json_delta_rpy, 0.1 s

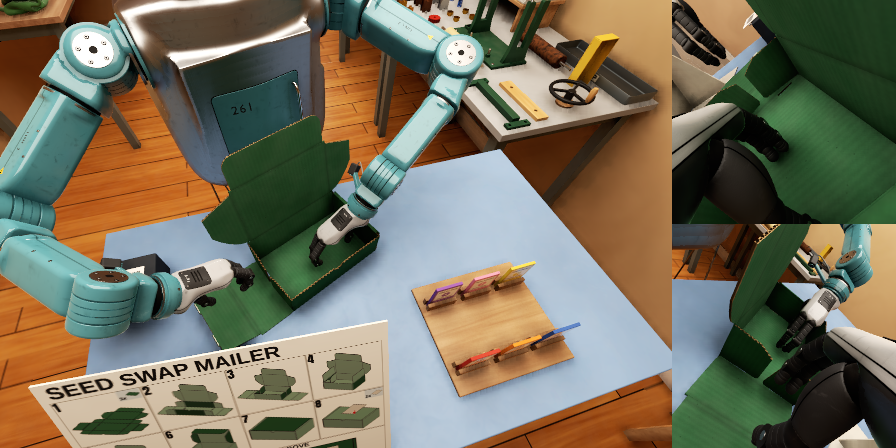R 446 -240 103, -8 8 -99, -3 100 8, 46, tips 15 16 124, 21 77 126, 4 77 125. L 432 4 17, -4 -2 -100, -7 100 -2, 75, tips 15 -1 124, 21 -92 126, 4 -90 125. Base. Camera 759 -196 667, -48 31 -82, 54 84 0

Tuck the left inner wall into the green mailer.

{"right": {"position": {"x": 1.2, "y": -6.0, "z": -1.5}, "rotation": {"roll": 0.0, "pitch": -0.5, "yaw": -0.3}, "grip": 0.58}}
